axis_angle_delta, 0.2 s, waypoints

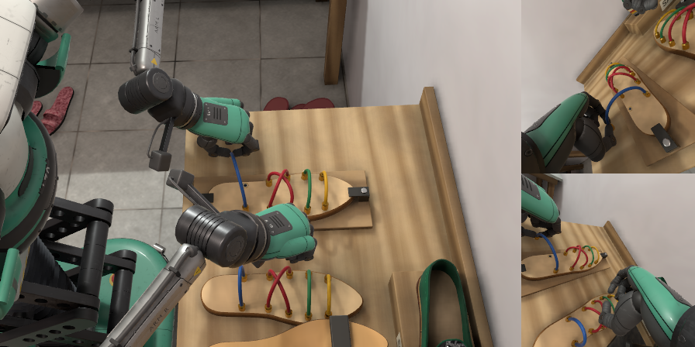R 510 -132 993, 0 -1 -100, 80 60 -1, 7, tips 17 31 107, 18 63 108, 6 43 74, -10 41 66, -22 39 60. L 438 77 936, 5 15 -99, -100 -2 -5, 0, tips 18 -37 107, 19 -53 108, 7 -45 63, -11 -43 56, -22 -42 51. Base. Camera 511 -521 1813, -3 54 -84, 100 0 -3

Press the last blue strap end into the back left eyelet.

right position: 0.0 0.0 0.0; gripper: 0.7; thumb: 0.0 0.0 0.0; index: 0.0 0.0 0.0; middle: 0.0 0.0 0.0; ring: 0.0 0.0 0.0; little: 0.1 0.0 0.0
left position: 0.8 -1.8 0.1; rotation: -0.68 0.10 -0.73 9.6; gripper: 0.0; thumb: 0.0 -0.8 -0.4; index: 0.1 0.8 -0.5; middle: 0.0 0.0 0.0; ring: 0.0 0.0 0.0; little: 0.0 0.0 0.0
base: 0.0 0.0 0.0
